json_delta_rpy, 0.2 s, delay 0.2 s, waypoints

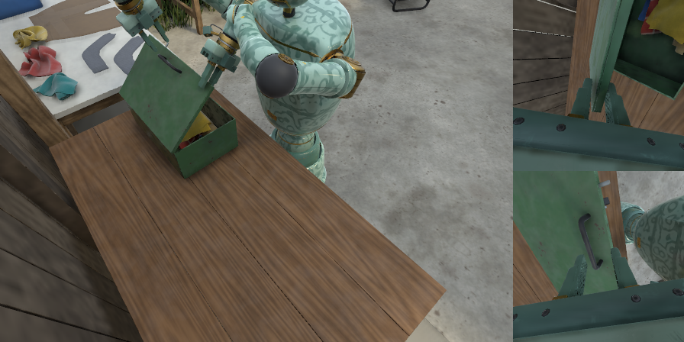R 466 -182 394, -32 0 -95, -95 -2 32, 35. L 418 -8 316, 70 2 -71, -71 -1 -70, 20. Base. Camera 730 670 863, -35 -48 -81, -79 61 -2

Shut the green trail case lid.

{"right": {"position": {"x": 1.1, "y": 0.8, "z": -15.6}, "rotation": {"roll": 0.5, "pitch": 0.9, "yaw": 0.0}}, "left": {"position": {"x": -7.8, "y": -0.6, "z": -8.7}, "rotation": {"roll": 0.2, "pitch": -1.5, "yaw": 0.0}}, "base": {"forward": 0.0, "left": -0.5, "turn_left": 0.0}}
